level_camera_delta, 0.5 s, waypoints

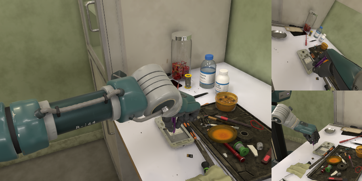R 66 370 469, -1 98 19, 63 -14 76, 2, tips 15 38 125, 24 54 126, 7 56 126, -10 41 61, -21 40 55. Camera 447, -4 49 87, 100 8 0

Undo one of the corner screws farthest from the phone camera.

R502510504500429500498t499503499i500500500m500497499r500500500l500500500
